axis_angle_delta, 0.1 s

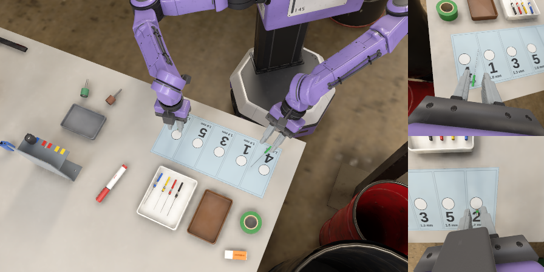R 405 -529 50, 12 -7 -99, -46 -89 0, 22. L 530 -267 53, 32 -51 -80, -84 -54 0, 28. Camera 914 -465 1152, -38 1 -92, 21 98 -7

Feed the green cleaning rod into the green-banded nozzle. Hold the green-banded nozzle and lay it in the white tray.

right position: 0.0 0.0 0.0
left position: 0.0 0.0 0.0
